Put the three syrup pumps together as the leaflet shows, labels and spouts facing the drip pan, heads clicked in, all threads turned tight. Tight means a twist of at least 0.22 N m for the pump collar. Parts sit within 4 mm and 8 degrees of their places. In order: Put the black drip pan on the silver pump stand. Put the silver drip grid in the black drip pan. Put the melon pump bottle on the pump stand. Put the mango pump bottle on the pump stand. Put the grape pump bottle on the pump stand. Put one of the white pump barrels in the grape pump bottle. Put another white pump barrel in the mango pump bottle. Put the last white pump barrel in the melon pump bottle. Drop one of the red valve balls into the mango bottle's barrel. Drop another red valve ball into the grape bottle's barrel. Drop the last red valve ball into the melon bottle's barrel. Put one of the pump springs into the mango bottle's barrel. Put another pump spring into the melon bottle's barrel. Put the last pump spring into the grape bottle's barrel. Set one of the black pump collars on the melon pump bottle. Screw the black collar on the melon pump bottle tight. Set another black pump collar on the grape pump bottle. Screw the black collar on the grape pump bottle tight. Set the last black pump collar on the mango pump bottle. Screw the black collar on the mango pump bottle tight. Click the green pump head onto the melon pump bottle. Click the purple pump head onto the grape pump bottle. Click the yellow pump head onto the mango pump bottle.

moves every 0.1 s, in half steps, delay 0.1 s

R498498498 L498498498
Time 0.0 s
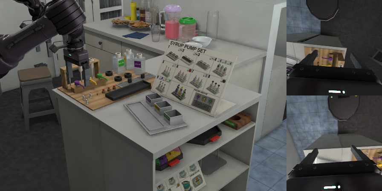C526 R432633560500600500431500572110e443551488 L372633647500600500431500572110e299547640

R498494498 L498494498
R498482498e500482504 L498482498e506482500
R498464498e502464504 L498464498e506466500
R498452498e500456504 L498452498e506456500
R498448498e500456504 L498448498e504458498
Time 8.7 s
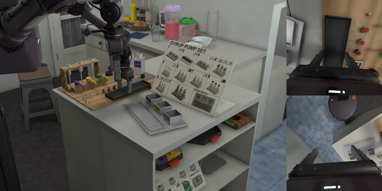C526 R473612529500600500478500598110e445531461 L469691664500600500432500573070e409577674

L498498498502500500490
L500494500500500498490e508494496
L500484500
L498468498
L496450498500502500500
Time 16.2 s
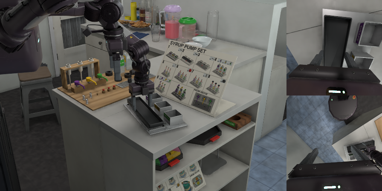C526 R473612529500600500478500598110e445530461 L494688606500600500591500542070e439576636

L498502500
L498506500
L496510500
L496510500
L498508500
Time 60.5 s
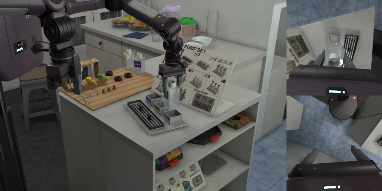C526 R443612472500600500530500596110e385531427 L528660590500600500409500458055e465562619

L504512480
L502514486
L500516494
L498516498498500500500
L496514500
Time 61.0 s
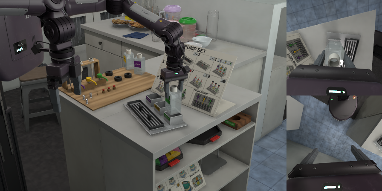C526 R443612472500600500530500596110e385531427 L529664587499600500409499458055e466565615

L496510502
L498504500
hold
hold
hold
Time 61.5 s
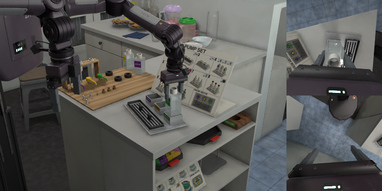C526 R443612472500600500530500596110e385531427 L529666587499600499409499458055e466565615

L498500502
L498496502
L498490502
L496486500
hold
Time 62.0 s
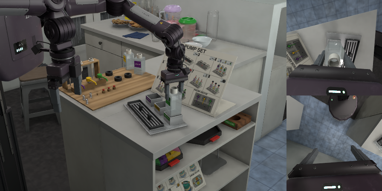C526 R443612472500600500530500596110e385531427 L529664587499600499409499458055e466564616

hold
hold
hold
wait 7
L496500502
L496502502
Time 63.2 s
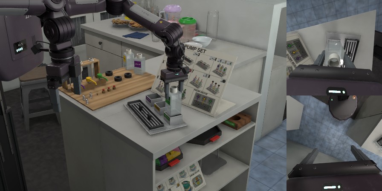C526 R443612472500600500530500596110e385531427 L529664587499600499409499458055e466564616

L496504502
L498506500
L498506500
L496504500
hold
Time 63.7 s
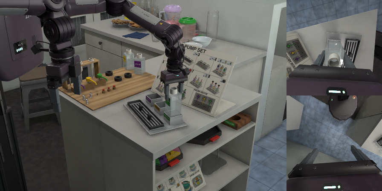C526 R443612472500600500530500596110e385531427 L529666587499600499409499458055e466565615

L496498500
hold
hold
L496504500
L496512500
L496522500
